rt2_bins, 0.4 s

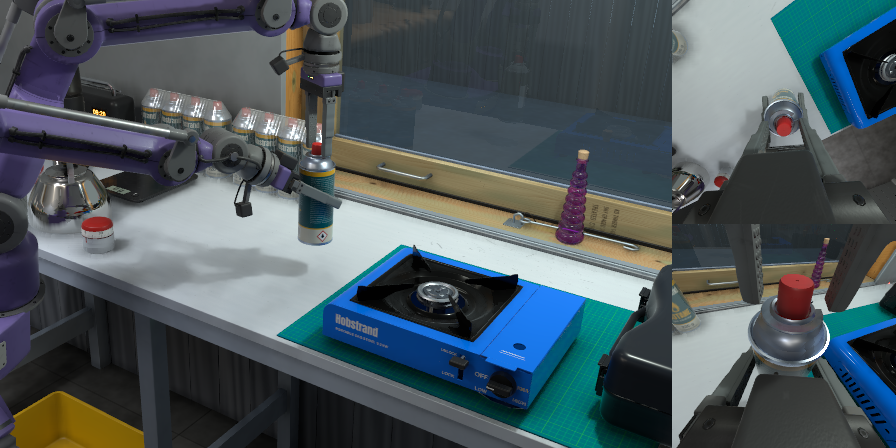R 322 613 957, 37 78 -50, 90 -43 0, 67. L 316 599 1059, 0 0 -100, 90 -43 0, 44. Camera 1064 -556 1503, -48 78 -40, 84 53 4

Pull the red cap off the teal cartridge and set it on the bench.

0 128 128 128 128 128 128 74 128 128 128 128 128 128 242
